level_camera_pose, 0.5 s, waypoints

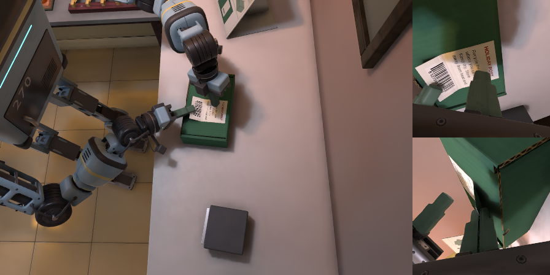R -130 915 385, 82 36 44, -42 91 5, 0. L -51 884 395, 12 95 -28, 82 -25 -52, 0. Base. Camera 1005, -8 95 30, 100 9 0
R467729346582536544458591505000 L487721349512595472582475448000 B500500500

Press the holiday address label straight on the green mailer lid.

L487731349512595473582475449000 B501500500
